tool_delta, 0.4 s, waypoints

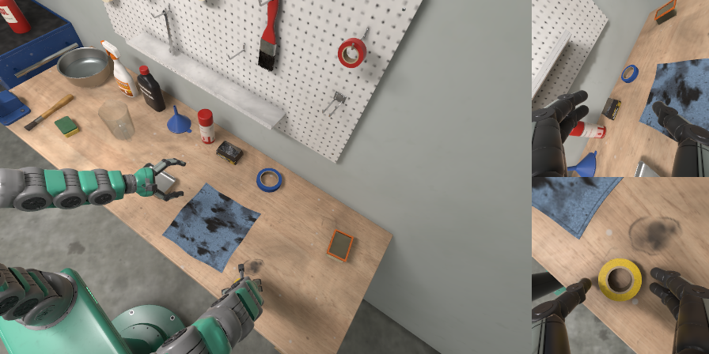R 5 1077 183, -5 97 26, 98 0 20, 82, tips 0 -50 146, 12 49 147, -12 49 147. L -222 857 493, 80 43 41, -3 72 -70, 89, tips 0 54 145, 12 -53 147, -12 -53 147. Camera 1105, 7 85 51, 100 -8 0

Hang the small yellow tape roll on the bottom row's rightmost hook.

R499500509499499500494t500506500i500495500m500495500 L500500500500500500501t500499500i500500500m500500500
